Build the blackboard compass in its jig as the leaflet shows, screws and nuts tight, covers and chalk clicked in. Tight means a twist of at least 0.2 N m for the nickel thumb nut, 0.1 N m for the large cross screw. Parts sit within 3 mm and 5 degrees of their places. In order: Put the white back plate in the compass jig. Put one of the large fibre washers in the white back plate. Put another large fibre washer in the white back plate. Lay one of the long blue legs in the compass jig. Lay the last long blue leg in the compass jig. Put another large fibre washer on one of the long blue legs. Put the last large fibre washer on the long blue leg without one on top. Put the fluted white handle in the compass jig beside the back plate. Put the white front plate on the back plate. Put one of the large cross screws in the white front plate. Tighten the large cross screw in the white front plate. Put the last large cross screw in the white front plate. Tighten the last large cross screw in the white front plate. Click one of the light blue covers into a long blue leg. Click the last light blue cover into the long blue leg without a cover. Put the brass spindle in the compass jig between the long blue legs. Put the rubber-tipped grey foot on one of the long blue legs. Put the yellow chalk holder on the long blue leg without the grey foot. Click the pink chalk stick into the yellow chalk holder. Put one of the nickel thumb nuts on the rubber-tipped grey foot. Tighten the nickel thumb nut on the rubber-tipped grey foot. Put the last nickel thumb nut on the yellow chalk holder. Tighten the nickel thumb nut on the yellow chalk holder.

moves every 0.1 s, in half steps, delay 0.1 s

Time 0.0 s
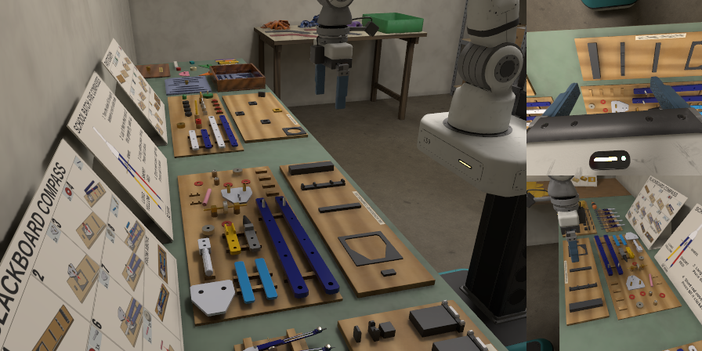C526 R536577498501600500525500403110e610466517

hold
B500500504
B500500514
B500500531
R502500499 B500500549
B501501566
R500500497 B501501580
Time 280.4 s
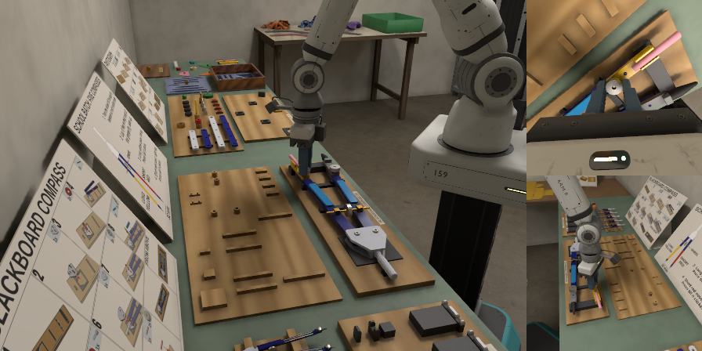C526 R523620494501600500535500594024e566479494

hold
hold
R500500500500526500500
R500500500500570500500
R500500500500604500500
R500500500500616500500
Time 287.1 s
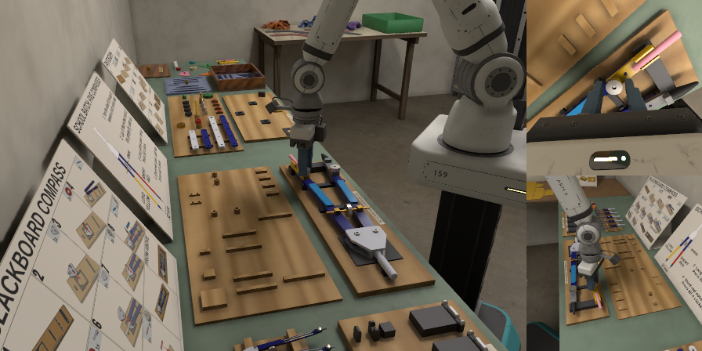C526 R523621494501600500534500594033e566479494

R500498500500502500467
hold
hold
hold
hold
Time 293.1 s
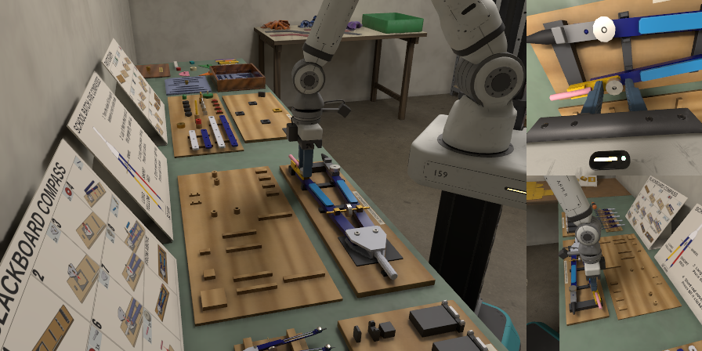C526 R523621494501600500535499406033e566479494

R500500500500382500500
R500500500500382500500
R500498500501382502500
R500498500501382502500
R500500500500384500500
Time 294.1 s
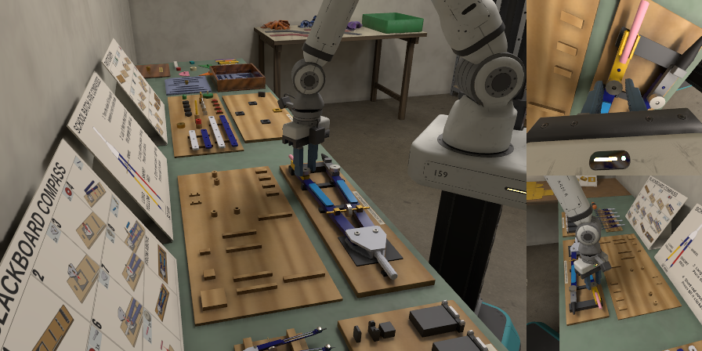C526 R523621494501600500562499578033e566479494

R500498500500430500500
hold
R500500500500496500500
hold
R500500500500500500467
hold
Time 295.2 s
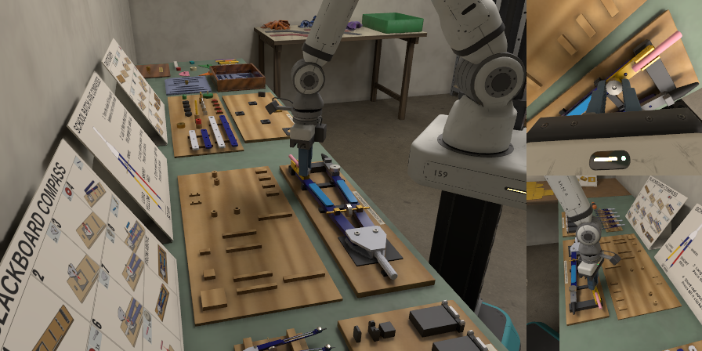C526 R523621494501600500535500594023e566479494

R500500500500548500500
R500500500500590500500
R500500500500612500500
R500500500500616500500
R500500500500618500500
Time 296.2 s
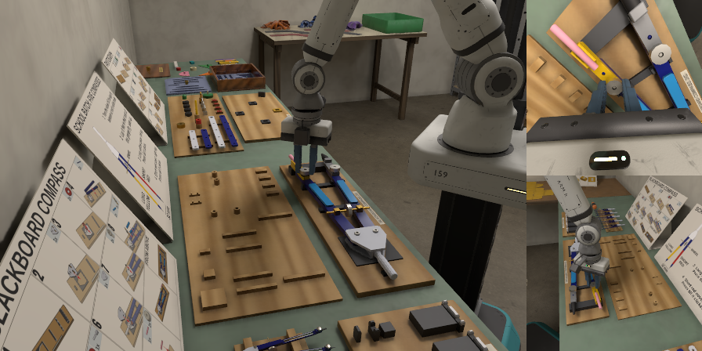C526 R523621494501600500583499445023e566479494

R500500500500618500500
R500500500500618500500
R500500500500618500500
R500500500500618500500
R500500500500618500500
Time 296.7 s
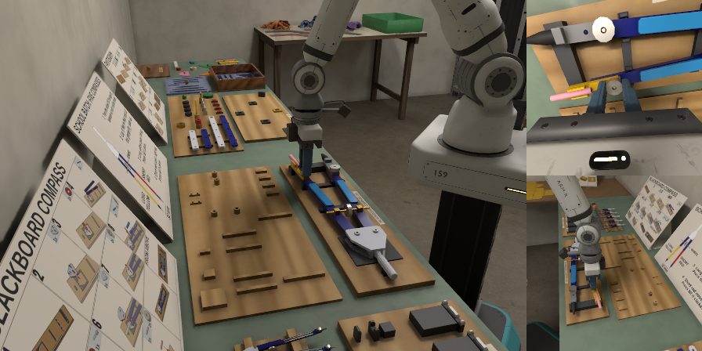C526 R523621494501600500493500400023e566479494

R500500500500618500500
R500500500500618500500
R500500500500616500500
R500500500500616500500
R500500500500618500500
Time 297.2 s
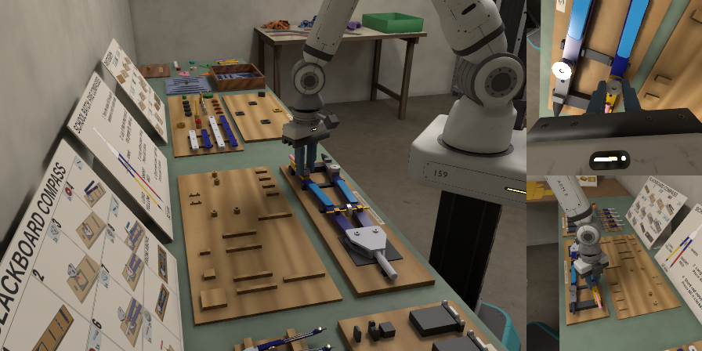C526 R523621494501600500410501457023e566479494

R500500500500618500500
R500500500500618500500
R500500500500618500500
R500500500500618500500
R500500500500618500500
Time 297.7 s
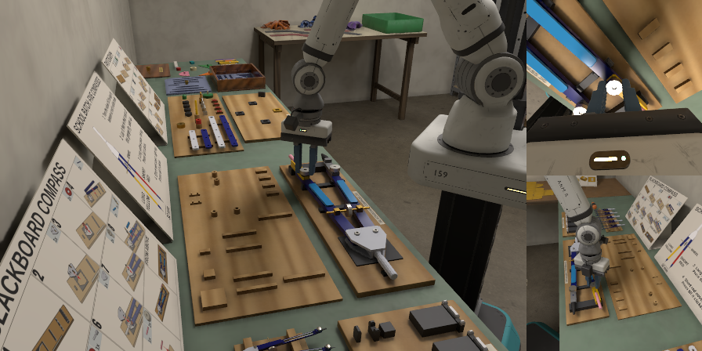C526 R523621494501600500418500558023e566479494

R500500500500610500500
R500500500500570500500
hold
R500500500500504500500
hold
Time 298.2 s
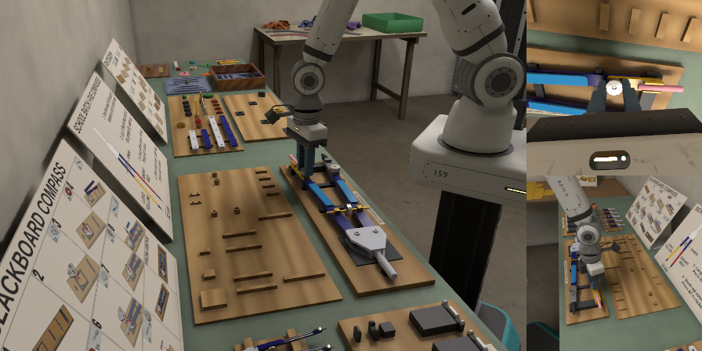C526 R523621494501600500458500591023e565479494

R500500500500500500515
R500500500500500500510
hold
hold
R500500500500492500500
R500500500500452500500
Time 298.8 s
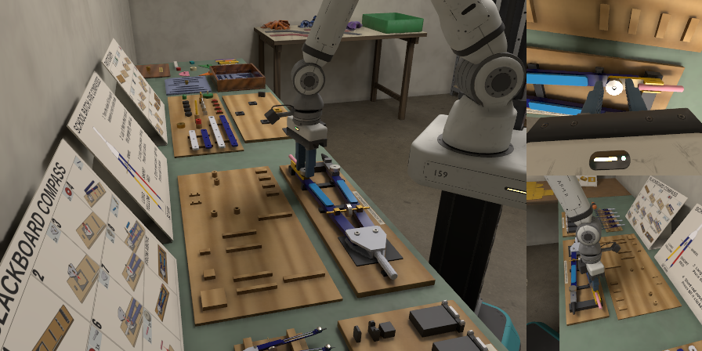C526 R523621494501600500458500591033e565479494

R500500500500410500500
R500498500500386500500
R500498500500382500500
R501500502500382500500
R501500502500380500500
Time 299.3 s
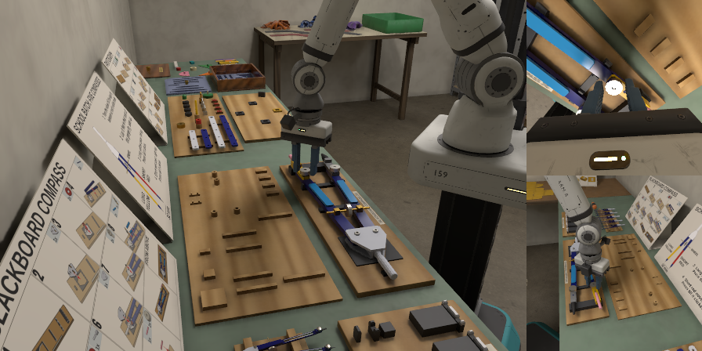C526 R523621494501600500404500528033e566479494

R500500500500380500500
R500500500500382500500
R500500500500382500500
R500500500500380500500
R500500500500380500500
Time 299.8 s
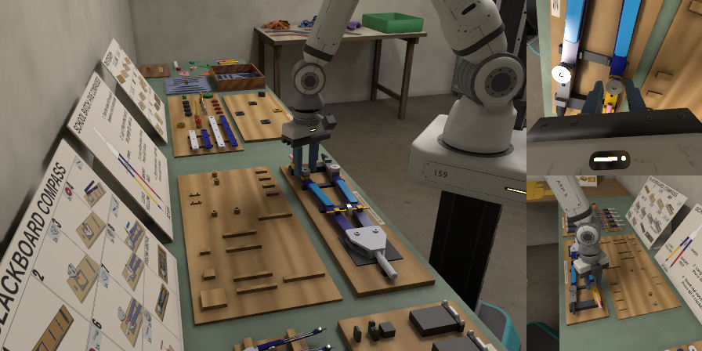C526 R523621494500600500429500429033e566479494

R500500500502382499500
R500500500502382499500
R500500500500380500500
R500500500500380500500
R500498500500382500500
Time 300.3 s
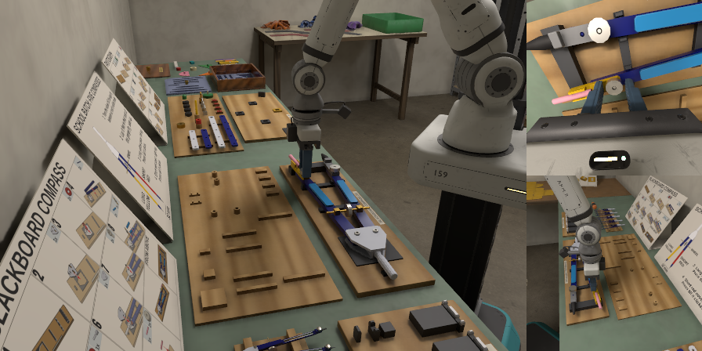C526 R523621494500600500529500404033e565479494

R500498500500382500500
R500500500500382500500
R500500500500380500500
R500500500500380500500
R500500500500382500500
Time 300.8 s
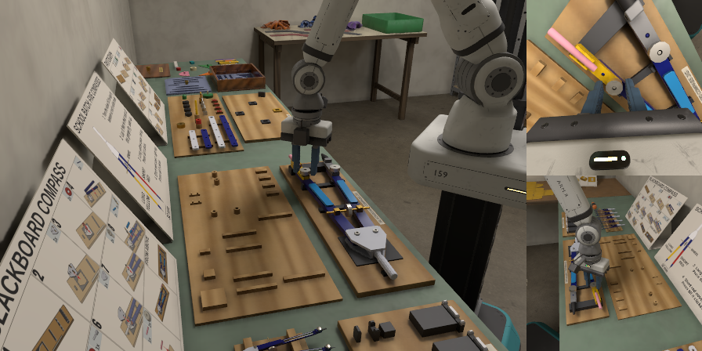C526 R523621494501600500598499479033e565479494

R500500500500390500500
R500500500500428500500
hold
hold
R500500500500500500500
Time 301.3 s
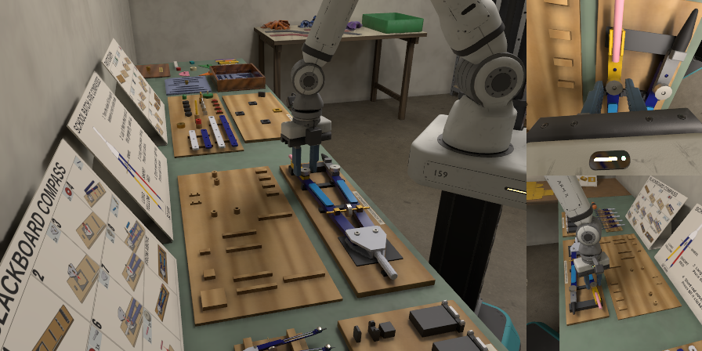C526 R523621494501600500591499542033e565479494

hold
hold
R500498500500500500467
hold
hold
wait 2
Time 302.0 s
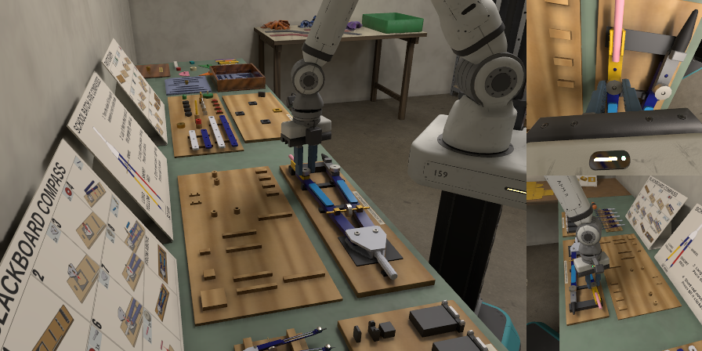C526 R523621494501600500591499542023e566479494

hold
R500500500500508500500
R500500500500546500500
R500500500500588500500
R500500500500610500500
R500500500500614500500
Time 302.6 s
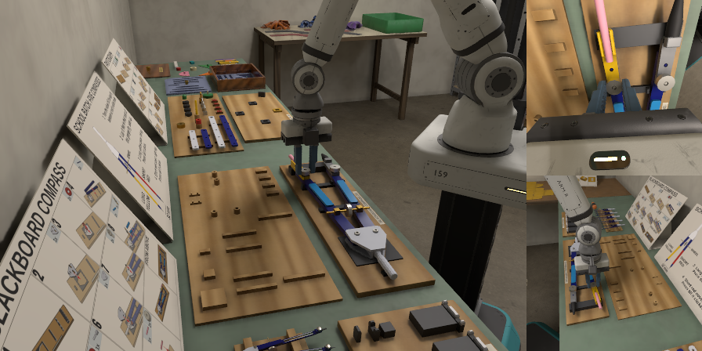C526 R523621494501600500600499501023e566479494

R500500500500614500500
R500500500500614500500
R500500500500614500500
R500500500500614500500
R500500500500614500500
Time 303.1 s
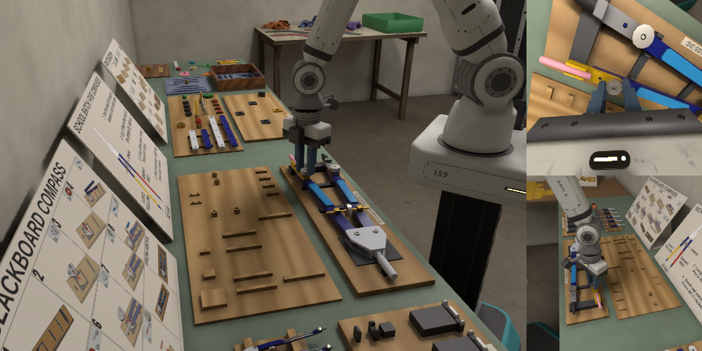C526 R523621494501600500553499415023e566479494

R500500500500614500500
R500500500500614500500
R500500500500614500500
R500500500500614500500
R500500500500614500500
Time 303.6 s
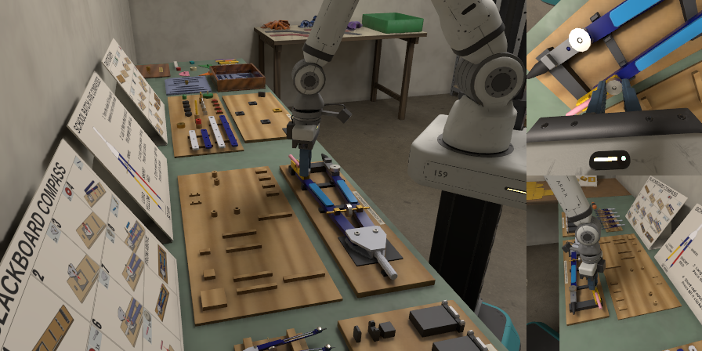C526 R523621494500600500455500411023e566479494

R500500500500614500500
R500500500499612498500
R500500500499592498500
R500500500500570500500
R500500500500558500500
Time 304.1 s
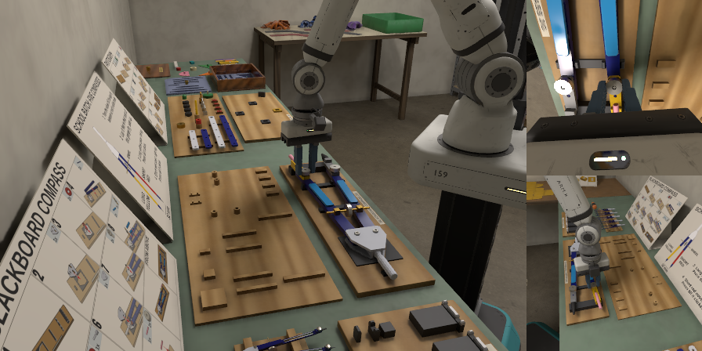C526 R523621494501600500402501482023e566479494

R500500500500558500500
R500500500500558500500
R500500500500554500500
R500500500500534500500
R498500501500514500500
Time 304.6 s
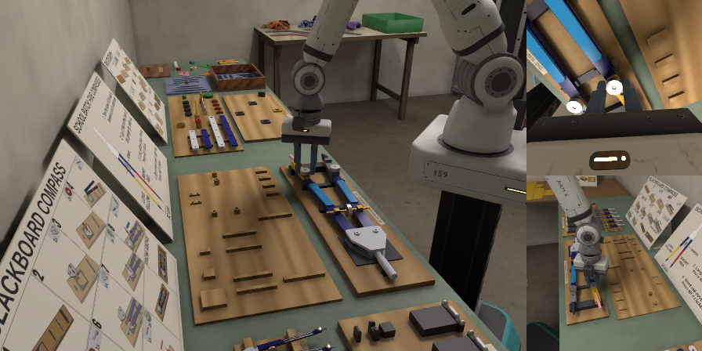C526 R523621494501600500404501529025e565479494

hold
hold
R500500500500502500515
R500500500500502500509
hold
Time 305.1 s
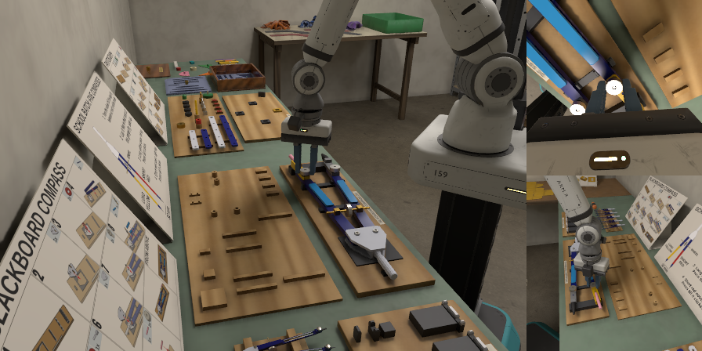C526 R523621494501600500405501531033e565479494

hold
R500494500
R500484500
R501466502
R504448505
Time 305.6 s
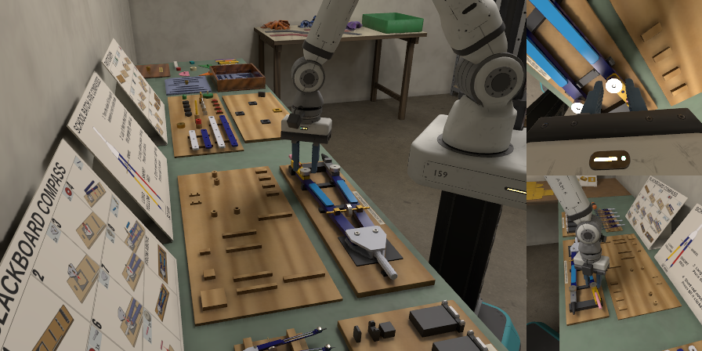C526 R523618494501600500405501532034e568478494

R510434512
R521426521
R530424532
R537428537
R537436540
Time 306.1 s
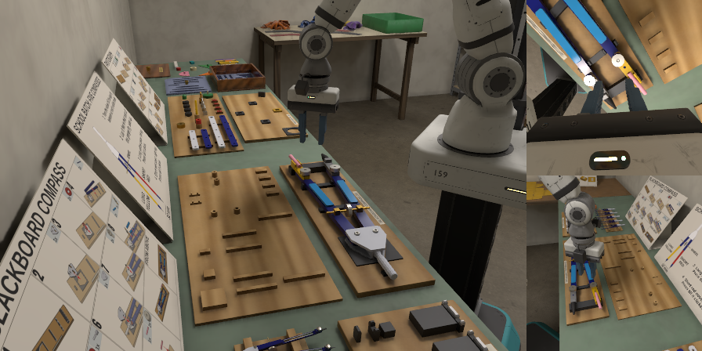C526 R529599501501600500405501532034e587468496

R534446537
R528458529
R520470520
R512482511
R504492505
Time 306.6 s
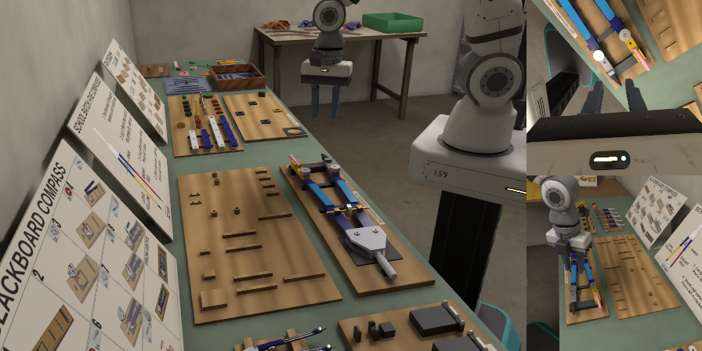C526 R535589507501600500405501532034e600464497

hold
hold
hold
hold
R500500500
